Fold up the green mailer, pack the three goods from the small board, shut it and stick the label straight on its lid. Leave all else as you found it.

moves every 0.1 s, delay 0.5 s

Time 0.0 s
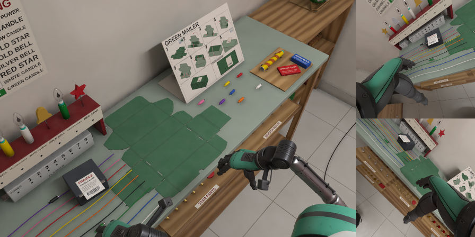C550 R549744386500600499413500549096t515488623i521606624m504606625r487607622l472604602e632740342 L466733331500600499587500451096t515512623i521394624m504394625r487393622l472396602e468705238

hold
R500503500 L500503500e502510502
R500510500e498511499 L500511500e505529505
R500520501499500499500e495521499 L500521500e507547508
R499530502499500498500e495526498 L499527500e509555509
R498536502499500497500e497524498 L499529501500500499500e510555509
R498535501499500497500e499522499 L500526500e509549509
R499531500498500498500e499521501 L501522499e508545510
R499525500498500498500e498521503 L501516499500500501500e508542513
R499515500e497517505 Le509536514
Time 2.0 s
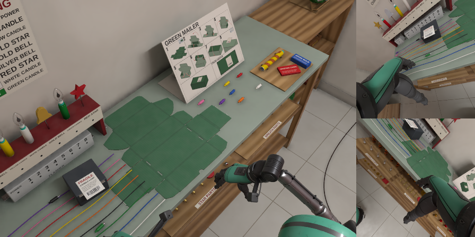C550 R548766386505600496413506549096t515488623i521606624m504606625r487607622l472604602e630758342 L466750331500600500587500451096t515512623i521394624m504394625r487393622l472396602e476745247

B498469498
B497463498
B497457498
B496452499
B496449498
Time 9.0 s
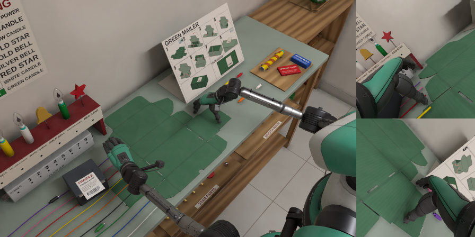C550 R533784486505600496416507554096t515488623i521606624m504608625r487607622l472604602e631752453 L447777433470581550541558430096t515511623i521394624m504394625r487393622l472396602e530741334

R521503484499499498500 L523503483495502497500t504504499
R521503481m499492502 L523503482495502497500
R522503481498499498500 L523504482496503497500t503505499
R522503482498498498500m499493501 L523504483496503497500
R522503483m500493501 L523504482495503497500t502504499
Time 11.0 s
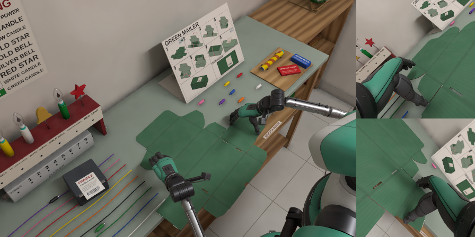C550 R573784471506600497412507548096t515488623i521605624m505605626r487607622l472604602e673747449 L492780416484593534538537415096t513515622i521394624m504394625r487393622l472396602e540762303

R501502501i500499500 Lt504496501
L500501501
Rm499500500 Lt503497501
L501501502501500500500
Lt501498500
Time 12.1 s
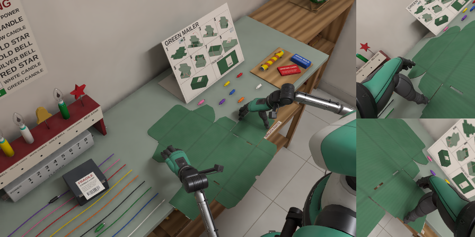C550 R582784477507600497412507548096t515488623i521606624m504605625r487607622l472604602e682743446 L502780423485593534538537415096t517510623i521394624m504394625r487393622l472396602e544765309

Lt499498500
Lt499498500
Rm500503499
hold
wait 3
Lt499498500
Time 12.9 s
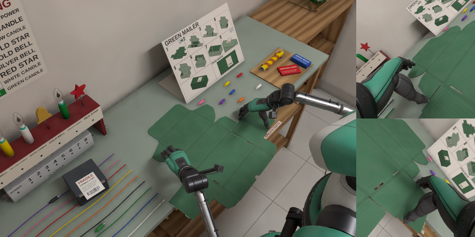C550 R582784477507600497412507548096t515488623i521606624m504606625r487607622l472604602e682743446 L502780423485593534538537416096t517508623i521394624m504394625r487393622l472396602e545765309

Ri499499500
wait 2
Ri499498501m500502501
hold
Ri500495502
Ri500495501
Ri500495501
Rm499503500
Ri500496501m499503499
Ri500494502
hold
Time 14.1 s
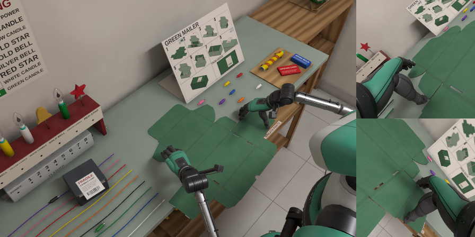C550 R582784477507600497412507548096t515488623i520604624m504606626r487607622l472604602e682743446 L502780423484593534538537416096t516507623i521394624m504394625r487393622l472396602e545765309

hold
Rm501499500
Rm501498500
hold
Ri501496500
Ri501497500
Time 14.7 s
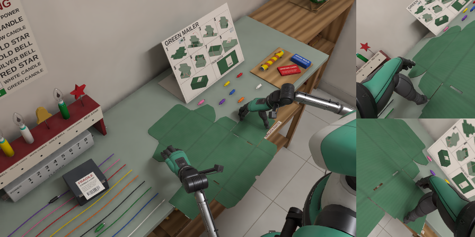C550 R582784478506600497412507548096t515488623i520600626m503609625r487607622l472604602e682743446 L502780423485593534538537416096t516507623i521394624m504394625r487393622l472396602e545765309

hold
Ri500494502
Ri500493502
Ri500492502
Ri500494501
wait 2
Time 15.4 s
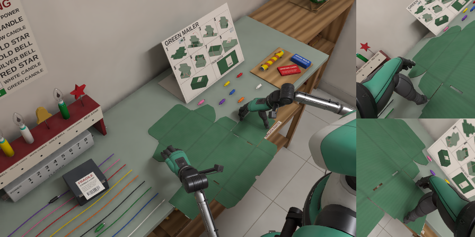C550 R582784478506600496412507548096t515488623i521600625m504607625r487607622l472604602e682743446 L502780423485593534538537416096t516507623i521394624m504394625r487393622l472396602e545765309

hold
hold
Ri500495501
hold
Ri500494501
hold
hold
Ri500494501
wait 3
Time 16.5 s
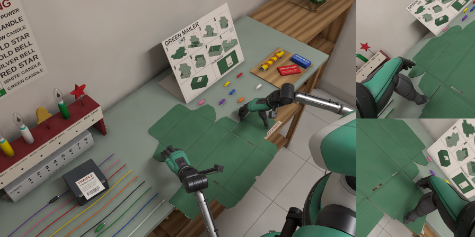C550 R582784478506600497412507548096t515488623i521598626m504607625r487607622l472604602e682743446 L502780423485593534538537416096t516507623i521394624m504394625r487393622l472396602e545765309

hold
hold
hold
hold
Lt499500501
hold
hold
Lt499500500
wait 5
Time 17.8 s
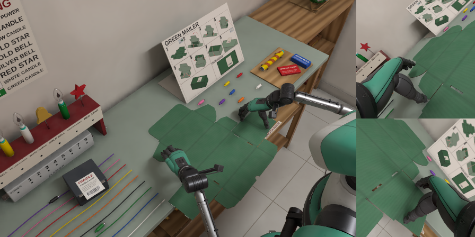C550 R582784478506600497412507548096t515488623i521597626m504607625r487607622l472604602e682743446 L502780423485593534538537416096t516507624i521394624m504394625r487393622l472396602e545765309

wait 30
Le497499498
L500501501e486491492
Le476483488
Le472477486
Le472476488
Le474474490
R501501500 L500500500e476474492
R498487499499497499500 L500488500e482478495
R495470497499494499500 L502474499501500500500e488484497
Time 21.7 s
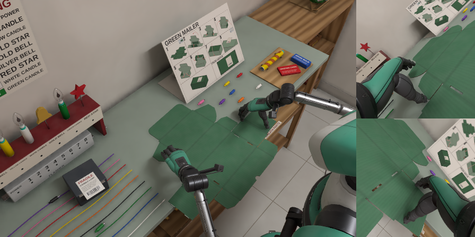C550 R582784478506600497412507548096t515488623i521597626m504607625r487607622l472604602e682744446 L502780423484593534538537416096t515507623i521394624m504394625r487393622l472396602e537759305

R489467496499489500500i500502500 L511469497503499501500t500504500
R484480494498484500500i500511498 L522475493504497502500t500505500
R481494493497481500500i500513497 L532488489505496503500
R481499493497480501500 L536494488506496504500
R481500493497480501500 L538499488506496504500t500501500
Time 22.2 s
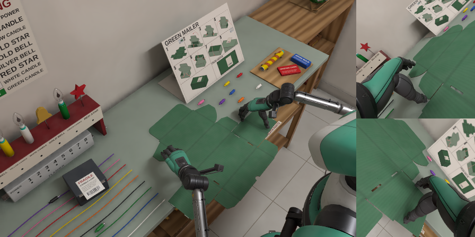C550 R582783477507600496412508547096t515488623i521594627m504607625r487607622l472604602e681743447 L502779423484593534539537416096t515507624i521394624m504394625r487393622l472396602e527749302

R480500493497481502500 L538499488506496504500
R480501493498481502500 L538500488506496504500e521519489
R480502493498481502500 L538500487506496504500e523518489
R480501493497480501500 L538501487507496504500e525518490
R480500493497481501500 L539500488507495504500e527518491
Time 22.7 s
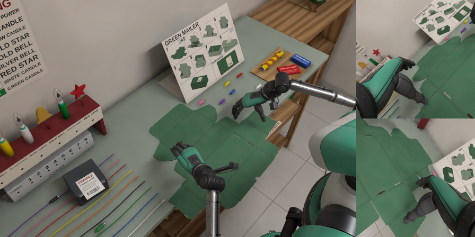C550 R573774474508600495402509517096t515488623i521605624m504607625r487607622l472604602e674736457 L515769419478589541541546421096t515512623i521394624m504394625r487393622l472396602e532754296

R481501493497481501500 L539501488506495504500
R481501493498481502500 L538500488506496505500
R480501493498480502500 L538501487506496505500
R480501493498481501500 L539501487506496504500
R480501493497481501500 L538501487506495504500e528510493
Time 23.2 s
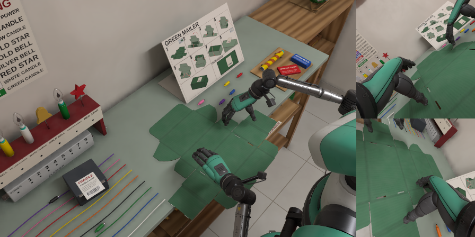C550 R563774470509599493402507482096t515488623i521605624m504607625r487607622l472604602e661739460 L534768413469582549543558431096t515512623i521394624m504394625r487393622l472396602e545764290

R480501493497481501500 L537502489506495504500e526508495
R480501493498480501500 L532508492505496504500e522506496
R480501493498481501500 L526515497504498503500
R480504493498481501500 L517520501503499502500
R480506493498481501500 L509523505
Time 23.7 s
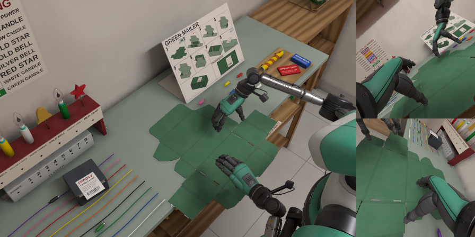C550 R554775467509599492412504453096t515488623i521605624m504607625r487607622l472604602e648743461 L551768407460574554543567440096t515512623i521394624m504394625r487393622l472396602e557770286

R484513494498484501500 L502523508
R489520496499489501500 L497520510
R495524498 L493513511
R499523499 L490504511
R501516500500500500500 L491490508
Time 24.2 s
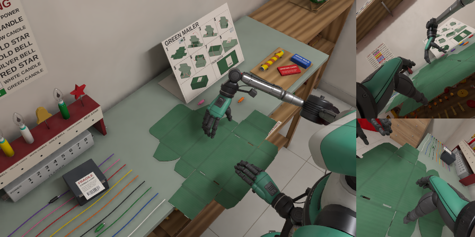C550 R544775464510599491433500426096t515488623i521605624m504607625r487607622l472604602e629743459 L566773404453567557542574448096t515512623i521394624m504394625r487393622l472396602e567772285

R501511500 L494477505e495501507
Rm499499502 L495466503e496501509
L494461504e496502512
L491460507t500497501e497502516
Rm498500502 L489461510e496502520
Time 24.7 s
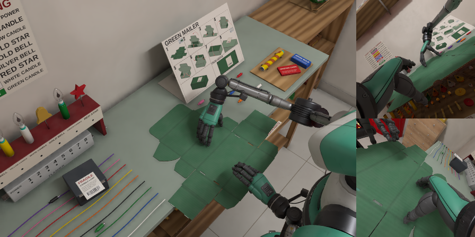C550 R539784462510599491446497416096t515488623i521605624m505607624r487607622l472604602e620743456 L564781409452567558542575449096t515512623i521394624m504394625r487393622l472396602e568773289

L486461512e494501524
Rt499502500 L485462513t499496501e493500526
Rm498500502 L482464514e492498528
L480466516t499496501e485494530
Rt499502501 L478468518e481491532
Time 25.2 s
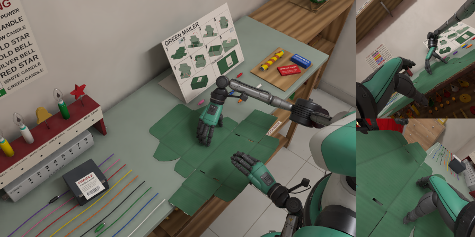C550 R539784462508599490447496415096t516487623i521605624m505606624r487607622l472604602e620744456 L561763411453567557542574449096t516514622i521394624m504394625r487393622l472396602e566774295

L477470520e482490532
Rt499502501m497499501 L475472521500500499500e486490530
L474474522e487489528
L472477523e487488526
Rt499503500 L472481523e487488523
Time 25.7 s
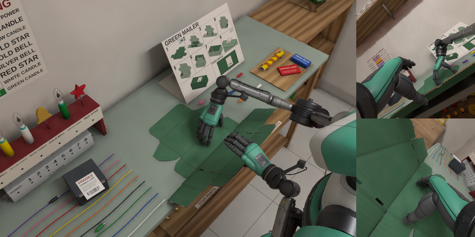C550 R539784462508599490447496415096t515487622i521605624m505607625r487607622l472604602e620744456 L553745418452567558542575449096t515512623i521394624m504394625r487393622l472396602e559772309

L487494510
L507508494
Rt499503501 L521517482
Rt499503501 L523519479
L522522481e518513475
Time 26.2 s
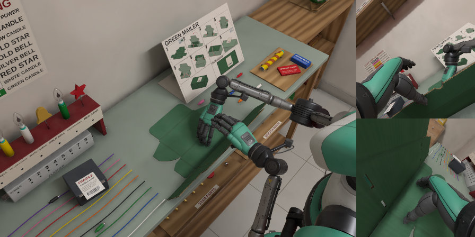C550 R539784462508599490447496415096t515487623i521605624m504606625r487607622l472604602e620744456 L541732429453567557543574448096t515512623i521394624m504394625r487393622l472396602e553767323

R501509499t499504501 L520525483e519512473
R507497495503503498500t499505501 L520528484t500498500e516509472
R515481489504506500500t500506501m498499502 L519529484
R528476481506509503500t501503501 L517528486
R539481473508512506500t501497500m502500499 L516526487t500499500
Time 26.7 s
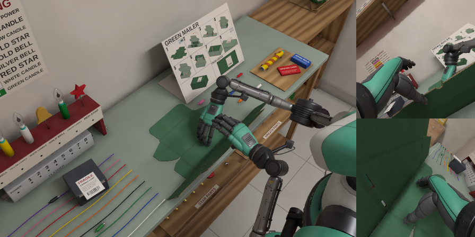C550 R539784462508599490447496415096t515487622i521605624m504607625r487607622l472604602e620744456 L545735425453567558543575449096t515511623i521394624m504394625r487393622l472396602e556770318

R537499474507510505500 L513524489
R523513483504507503500t500497499 L511524491t500502500
R509523493 L508525493t500503500
R502525498t500499500 L506526494e502499486
R501522500 L505525495e500499488
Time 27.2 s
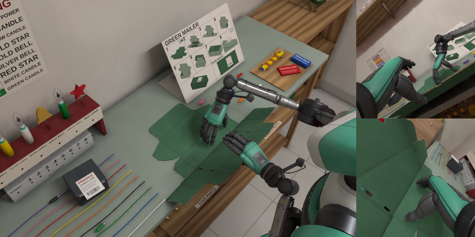C550 R544779458506600494441499419096t514492623i521606624m502606627r487607622l472604602e631746458 L555748417453567558543574449096t515509623i521394624m504394625r487393622l472396602e563774304

Ri501498501 L504525497e500499490
Rm500501501 L502526499t500494502
R501513501 L501526500t500493502
Rt500501500 L501519500t500492503
Rm500500502 Lt500491503
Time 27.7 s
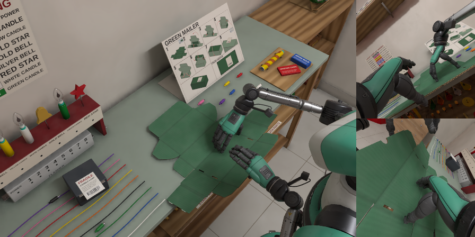C550 R554782451499600500432499426096t515487623i520607623m504606625r487607622l472604602e649747457 L561761412453567557543574449096t515516622i521394624m504394625r487393622l472396602e567774295

Lt501491503
Lt501491503
Rt499501500i500501500m500500502 Lt501490503
hold
Rm500500502 Lt501490503
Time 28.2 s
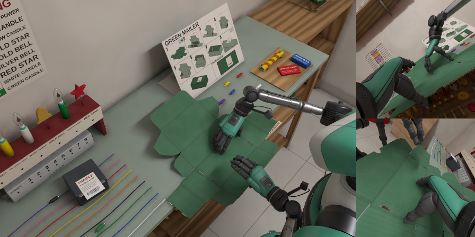C550 R554784451498600499432498426096t516488623i521605624m504606624r487607622l472604602e650748457 L563773410453567558543574448096t515516621i521394624m504394625r487393622l472396602e567774290

Lt502490503
Rt499502500
hold
Rt499503500m499500502 Lt502490503
Rt499504501
hold
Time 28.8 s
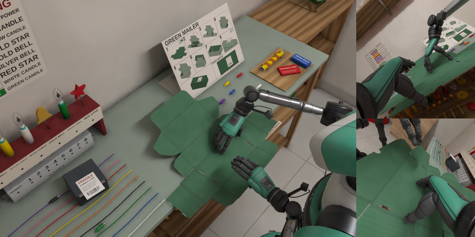C550 R554784451497600499432497426096t516488623i521605624m504607625r487607622l472604602e650748457 L563774410453567557543574448096t514513623i521394624m504394625r487393622l472396602e568774290

hold
hold
Lt503490503
Rt500503501
hold
Rt500503500
Lt503489503
hold
Rm500500501
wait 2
Rm500499501 Lt502491502
hold
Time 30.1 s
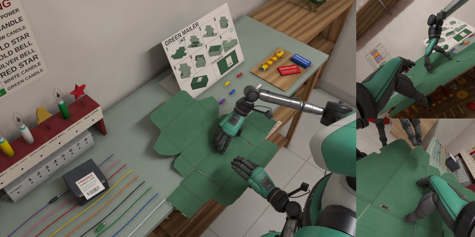C550 R554784451497600499433497426096t515490623i521605624m504607626r487607622l472604602e650748457 L563774410453567557543574448096t515513623i521394624m504394625r487393622l472396602e568774290

hold
Rt501502501 Lt502492502
Rm499499501
hold
hold
Lt501493501
Lt501494501
Rm500499501 Lt501495501
Lt501496501
Lt501497500
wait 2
Lt500496501
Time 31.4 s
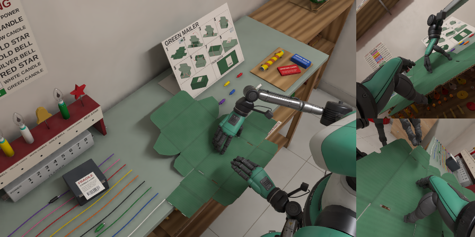C550 R554784451498600499433498426096t515490623i521605624m504606625r487607622l472604602e650748457 L563774410453567557543574448096t516511623i521394624m504394625r487393622l472396602e568774290

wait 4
Rm500499502
hold
Rt501502501
hold
hold
Rt501502500
hold
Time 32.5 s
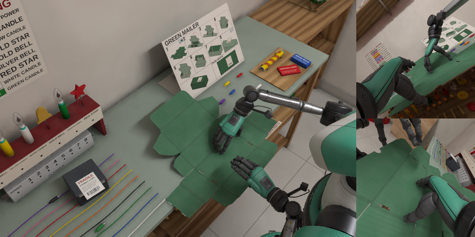C550 R554784451498600499433498426096t515490623i521605624m504606625r487607622l472604602e650748457 L563774410453567557543574448096t515512622i521394624m504394625r487393622l472396602e567774290

Lt501496501
hold
L497499502
L493491504
L488482507500501500500
L483476511499502500500
Rm501499501 L481475515498502499500e486499517
L479478519497501498500e486499523
Rm503499501 L477482521497500497500e487498526
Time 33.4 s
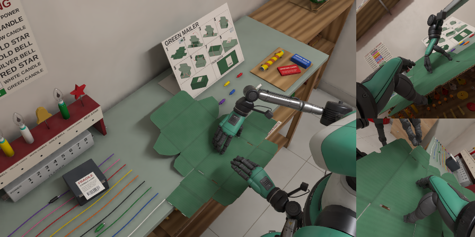C550 R554784451498600499433498426096t515490623i521605624m504607625r487607622l472604602e650748457 L563774410453567557543574448096t515512622i521394624m504394625r487393622l472396602e567774290

L475487523496500496500
Rm504498502 L474491523496500496500
L474498523496500497500t499495501
L474503523496500497500
R502510499501499497500m504498501 L476508522496500497500
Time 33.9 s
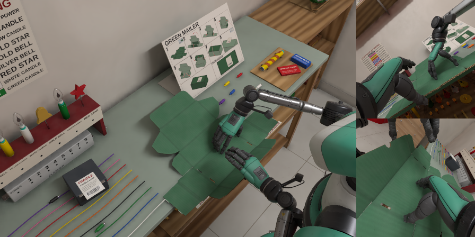C550 R554784451498600500432498427096t516491623i521605624m502607625r487607622l472604602e650748457 L556764415455570556543572445096t516512622i521394624m504394625r487393622l472396602e563773296

Rm504497501 L478511520497500497500t498496501
Rm505497501 L483512515e492496509
L487510511
Rt499501500 L492507506t497496501
hold
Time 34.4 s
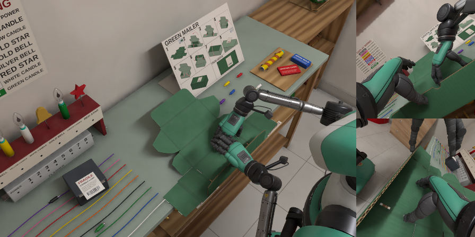C550 R554784451497600499432498427096t516491623i521605624m502607625r487607622l472604602e650748457 L545761425460576551547565440096t517511623i521394624m504394625r487393622l472396602e558772308

L501499498
Rm505496502 L506495495
L509493492t497497500
L510492490501500501500t497498500
Rt498501501 L511493489502500502500
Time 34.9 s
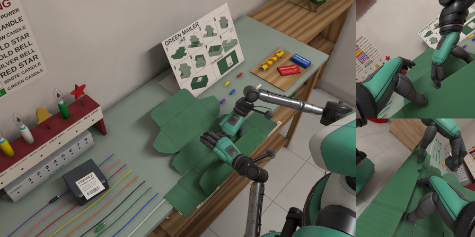C550 R554784451497600500432498427096t517491623i521605624m503607625r487607622l472604602e650748457 L537766432462579548549561438096t517511623i521394624m504394625r487393622l472396602e555770313

L512494489502500503500
Rt498501500m504495501 L513496489502500502500
L512497489502500502500
Rt498502500 L512498489503500502500
L513500489503500502500t500499500e503501486
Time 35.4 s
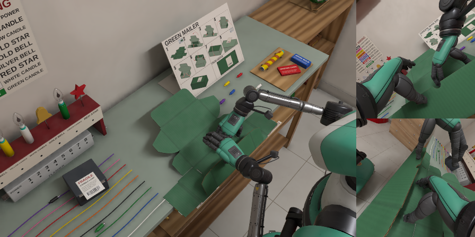C550 R554784451497600499431498427096t516491623i521605624m504607625r487607622l472604602e650748457 L540763429462579549549562439096t515509623i521394624m504394625r487393622l472396602e556771312

L513504490503500502500e504501486
Rt498502500 L513507492503500503500t501499500
Rm503495502 L511514497
L509519502502501502500t501502501
L505522507t501504500
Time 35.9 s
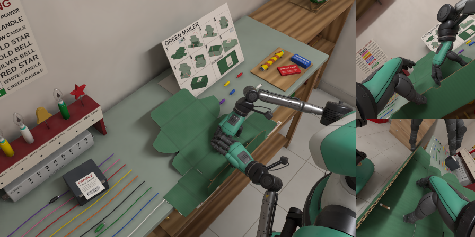C550 R554784451497600500431498427096t516490623i521605624m504607625r487607622l472604602e650748457 L547760423459575552547566442096t514509623i521394624m504394625r487393622l472396602e559773306

L503522510501500501500
Rt498502501m503494503 L502516508
hold
hold
Rt497502500m502494502
